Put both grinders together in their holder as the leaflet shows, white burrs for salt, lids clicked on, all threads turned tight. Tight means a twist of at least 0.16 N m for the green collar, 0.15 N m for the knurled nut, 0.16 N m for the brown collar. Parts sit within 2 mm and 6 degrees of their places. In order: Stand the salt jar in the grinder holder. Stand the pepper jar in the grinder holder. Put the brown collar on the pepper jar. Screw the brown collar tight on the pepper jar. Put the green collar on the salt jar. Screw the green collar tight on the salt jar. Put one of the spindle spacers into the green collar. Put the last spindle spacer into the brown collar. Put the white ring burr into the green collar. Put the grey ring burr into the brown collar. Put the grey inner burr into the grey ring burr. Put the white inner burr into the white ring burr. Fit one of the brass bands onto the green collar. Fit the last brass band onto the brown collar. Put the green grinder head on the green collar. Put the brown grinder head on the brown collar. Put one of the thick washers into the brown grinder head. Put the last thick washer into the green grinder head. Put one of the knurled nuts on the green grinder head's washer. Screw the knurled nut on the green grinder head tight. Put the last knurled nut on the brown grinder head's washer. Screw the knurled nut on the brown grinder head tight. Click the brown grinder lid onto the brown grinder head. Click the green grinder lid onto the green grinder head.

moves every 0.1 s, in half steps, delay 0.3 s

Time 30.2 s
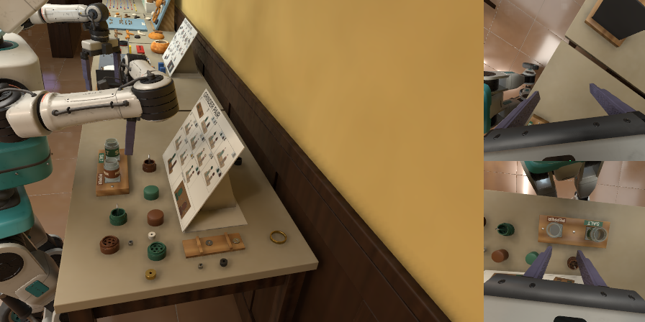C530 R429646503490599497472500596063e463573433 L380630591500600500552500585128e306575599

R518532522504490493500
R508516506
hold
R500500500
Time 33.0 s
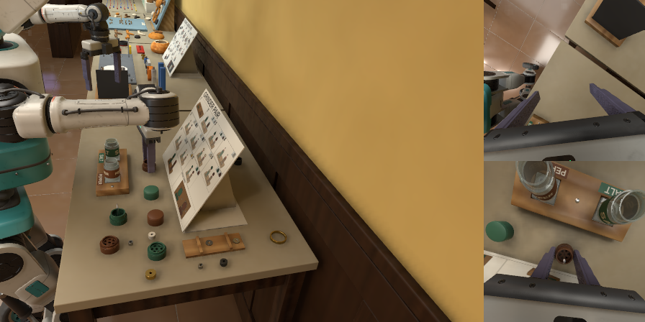C530 R439671515500600500455500589046e463586446 L380630591500600500552500585128e306575599

R453424444499514502500e500456459
R445434435499518502500
R442448432498520500500
R447468437498518500500
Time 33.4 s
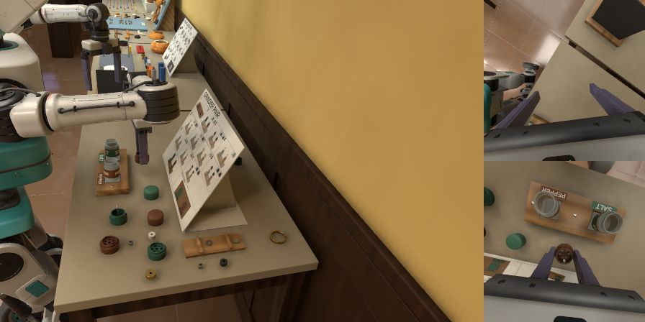C530 R433659508501600501461500592046e463578441 L380630591500600500552500585128e306575599

R454484448499514502500
R468498463499510502500
R482504478498506500500
R489504488
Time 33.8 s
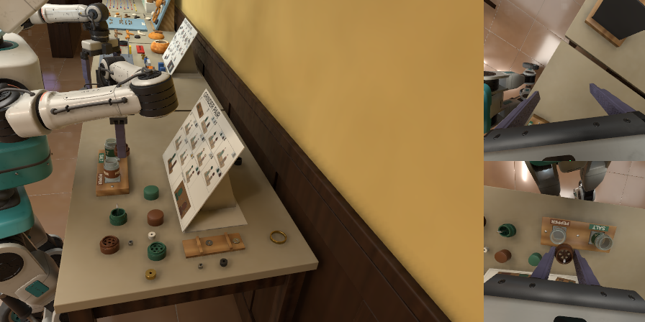C530 R422647494501600501474499597046e463571432 L380630591500600499552500585128e306575599

R495502495
hold
hold
R500500500
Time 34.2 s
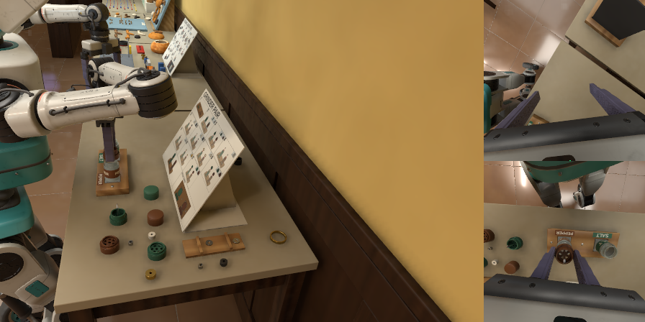C530 R417647488500600500479500598046e462570430 L380630591500600500552500585128e306575599

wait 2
R500502500
R500504500
R500508500
R500510502
R500510502
R500510500
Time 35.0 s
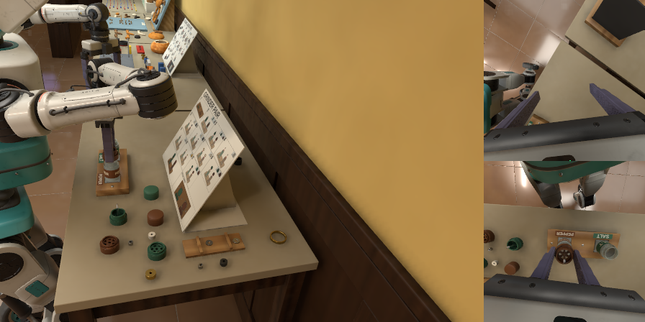C530 R416647488500600500479500598046e463571430 L380630591500600500552500585128e306575599

R500512498
R500510500
R500506500
hold
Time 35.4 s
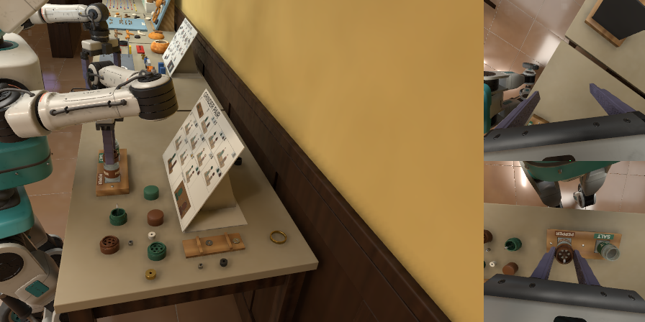C530 R416650488500600500479500598046e463572430 L380630591500600500552500585128e306575599

hold
R500504500500536500500e498492500
R500504500500574500500
R500504500500594500500
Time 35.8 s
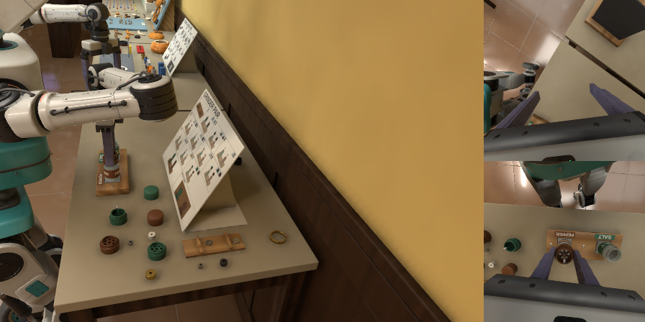C530 R416651488500600500479500598046e463572431 L380630591500600500552500585128e306575599

R500504500500602500500e498488500
R500504500500606500500
R500504500502606500500
R500504500502606500500e498490499
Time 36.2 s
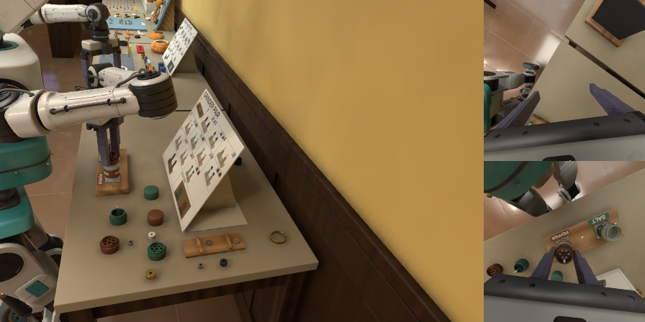C530 R416651488500600500534500594046e463571431 L380630591500600500552500585128e306575599

R500504502500606500500
R500504502500606500500
R500504500502606500500e496486499
R500504500502606500500
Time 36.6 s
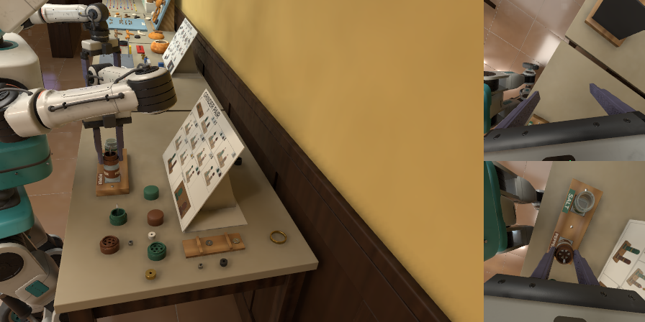C530 R416651488500600500592500540046e462568431 L380630591500600500552500585128e306575599

R500504502500606500500
R500504502500606500500e495486503
R500504500500608500500
R500504500500608500500
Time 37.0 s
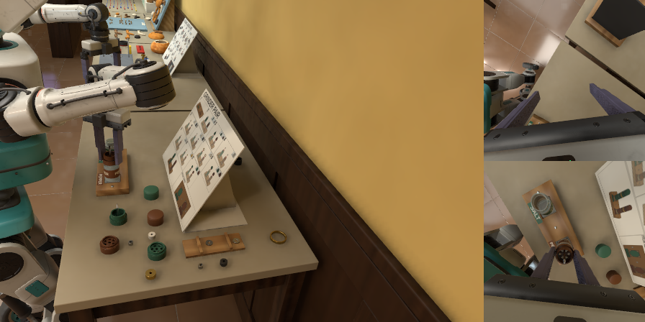C530 R416651488500600500592500461046e461566431 L380630591500600500552500585128e306575599

R500504502500606500500e495484503
R500504502500606500500
R500504500500604500500
R500504500500600500500
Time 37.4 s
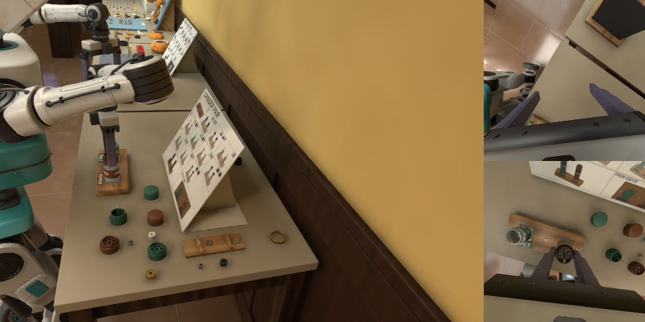C530 R416651488500600500535500406046e460563431 L380630591500600500552500585128e306575599

R500504500500588500510e493484504
R500504500500554500500
R500504500500520500500
hold
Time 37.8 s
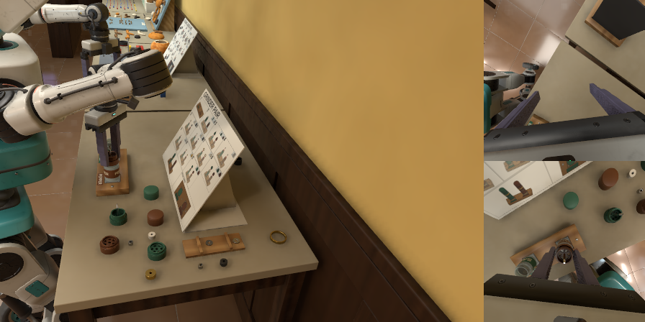C530 R416651488500600500460500408046e459560431 L380630591500600500552500585128e306575599

hold
hold
hold
hold
R502500500500462500500
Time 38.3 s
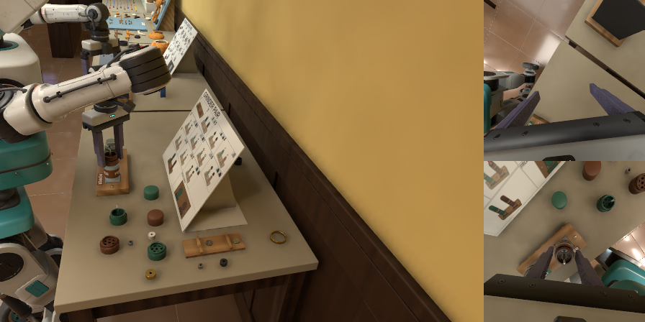C530 R416652488500600500446500416056e458558432 L380630591500600500552500585128e306575599

R500500500500420500500
R500500502500400500500
R500500502500390500500e506512499
R500500500500386500500
R500498500500386500500
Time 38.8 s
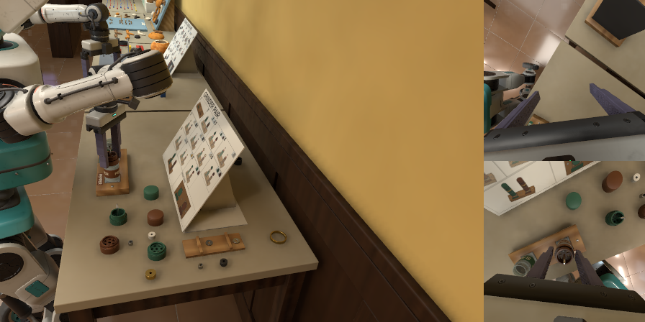C530 R416652488500600500483500401056e459560431 L380630591500600500552500585128e306575599

R500500500500386500500
R500500500500386500500e504510499
R500500500500386500500
R500500500500386500500
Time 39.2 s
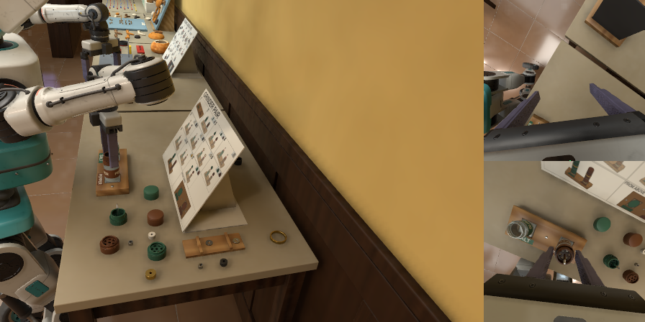C530 R416652488500600500565500424056e460564431 L380630591500600500552500585128e306575599

R500500500500388500500e504510499
R500500500500386500500
R500500500500386500500
R500500500500386500500e503510497
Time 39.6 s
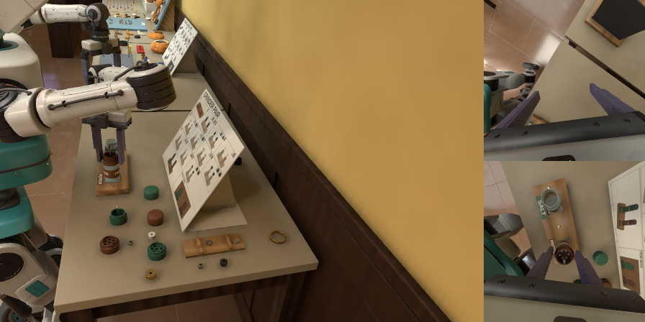C530 R416652488500600500600500501056e461567431 L380630591500600500552500585128e306575599

R500500500500386500500
R500498500500386500500
R500500500500386500500
R500500500500386500500e502508500
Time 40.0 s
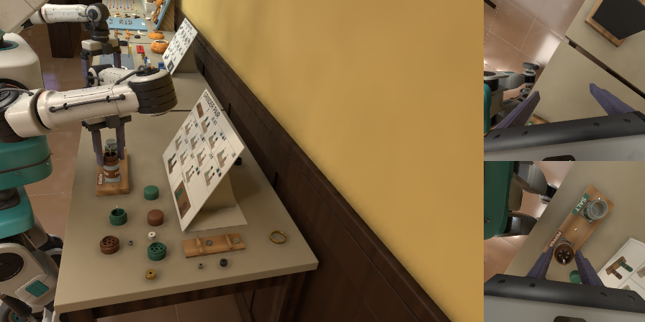C530 R416652488500600500563500578056e462569431 L380630591500600500552500585128e306575599

R500500500500386500500
R500500500500388500500
R500500500498394500500e501506504
R500500500500406498483
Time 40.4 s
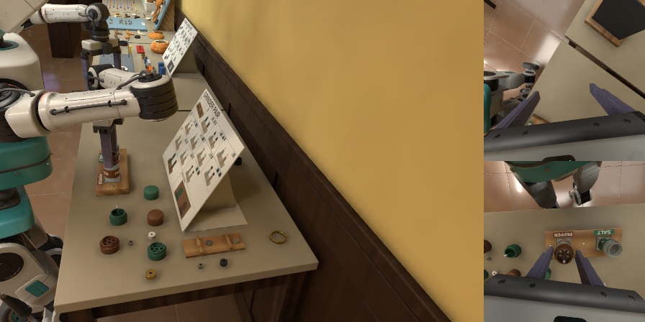C530 R416651488500600501480499598056e463572431 L380630591500600500552500585128e306575599

R500500500500442500500
R500500500500478500500
R500500500
hold
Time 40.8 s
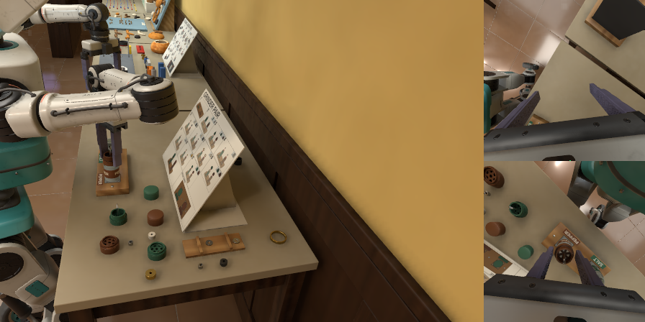C530 R416651488500600500419500558056e463574431 L380630591500600500552500585128e306575599

hold
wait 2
R500500500500540500500
R500500500500580500500
R500500500500600500500e498488500
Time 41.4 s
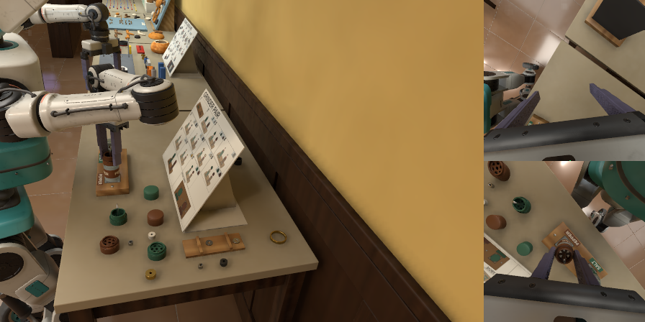C530 R416651488500600500416500554046e463574431 L380630591500600500552500585128e306575599

R500500500500608500500
R500500500500612500500e498486499
R500500500500614500500
R500500500500614500500
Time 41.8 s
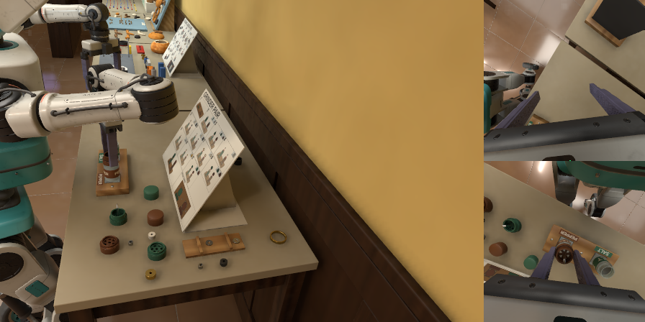C530 R416651488500600500453500588046e463573431 L380630591500600500552500585128e306575599

R500500500500614500500e498488499
R500500500502614500500
R500500500502614500500
R500500502500614500500e498484499
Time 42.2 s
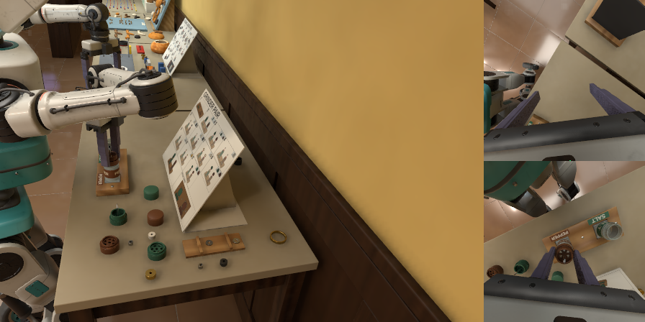C530 R416652488500600500537500593046e463571431 L380630591500600500552500585128e306575599

R500500502500614500500
R500500502500614500500
R500500500502614500500e496486499
R500502500502614500500
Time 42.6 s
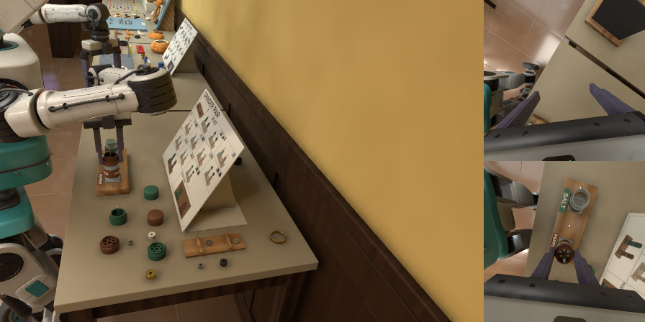C530 R416652488500600500595500530046e462568431 L380630591500600500552500585128e306575599

R500502500500614500500
R500500502500614500500e494482501
R500500500500614500500
R500500500500614500500
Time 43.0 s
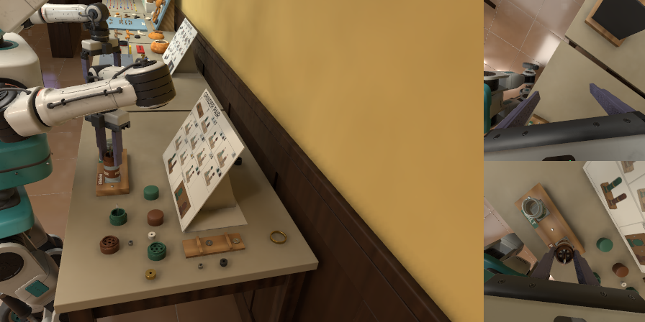C530 R416652488500600500584500446046e461565431 L380630591500600500552500585128e306575599

R500500500500612500500e491482504
R500500500500606500500
R500500500500594500510
R500500500500558500500
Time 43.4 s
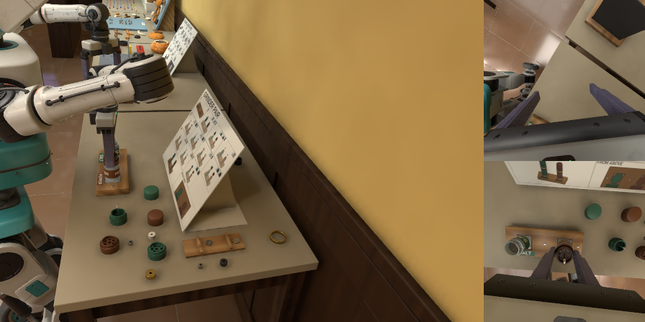C530 R416652488500600500512500401046e460562431 L380630591500600500552500585128e306575599

R500500500500520500500
hold
hold
hold
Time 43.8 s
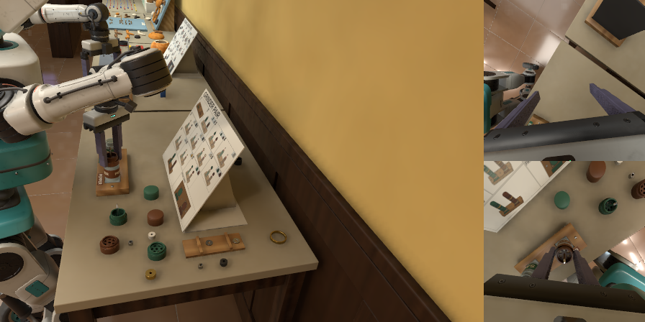C530 R416652488500600500449500414046e459559431 L380630591500600500552500585128e306575599

hold
R500500500500462500500
R500500500500422500500
R500500500500402500500e504510501
R500500500500394500500
R500500500500390500500
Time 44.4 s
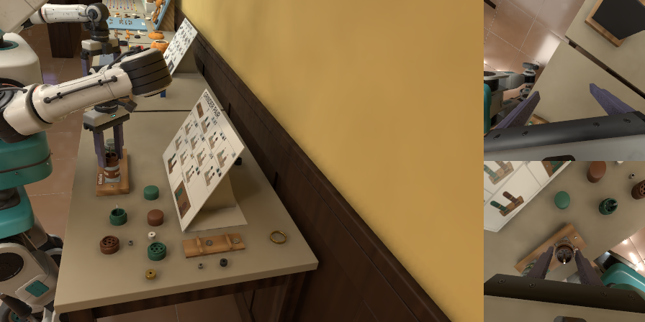C530 R416652488500600500458500409056e459560431 L380630591500600500552500585128e306575599

R500500502500390500500
R500502502502390500500e503512497
R500500500502388500500
R500500498500388500500
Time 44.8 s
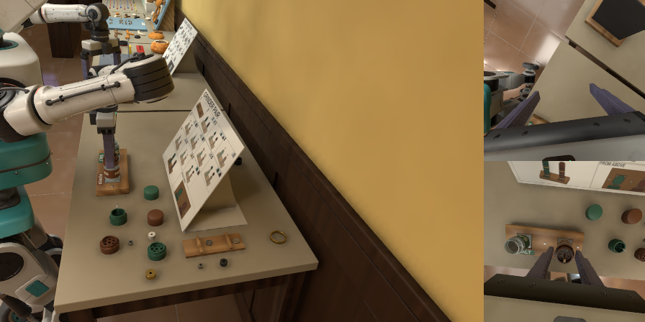C530 R416652488500600499536500407056e460563431 L380630591500600500552500585128e306575599

R500500500500390500500e504512499
R500500500500390500500
R500500500500388500500
R500500500500388500500e502510501
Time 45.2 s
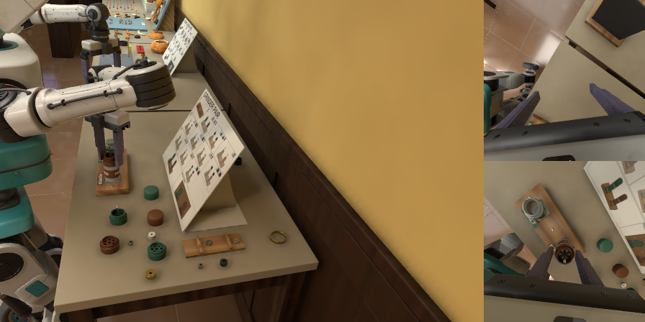C530 R416652488500600500594500466056e461566431 L380630591500600500552500585128e306575599

R500500500500390500500
R500500500500390500500
R500500500500388500500e502510500
R500500500500388500500
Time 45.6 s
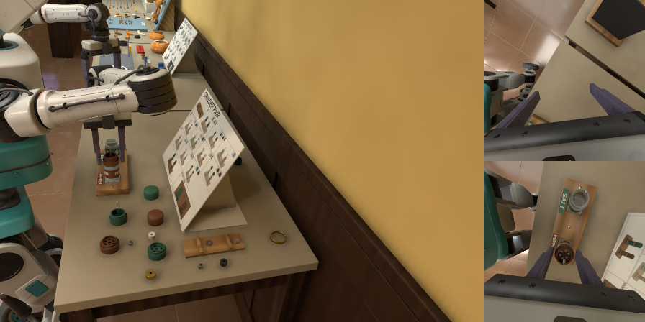C530 R416652488500600500587500549056e462569431 L380630591500600500552500585128e306575599

R500500500500390500500
R500500500500390500500e500508502
R500502500500390500500
R500500500500396498500
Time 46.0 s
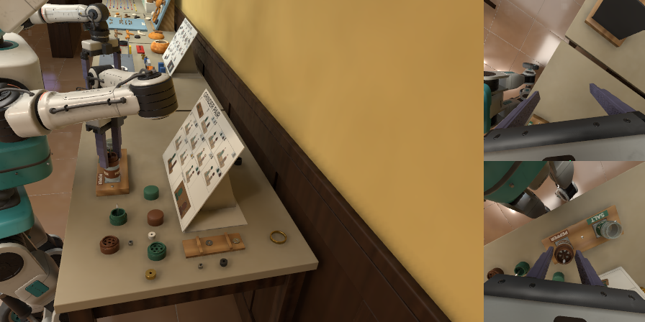C530 R416652488500600500520500598056e463571431 L380630591500600500552500585128e306575599

R500500500500408498483e502504501
R500500500500444500500
R500500500500480500500
R500500500500496500500
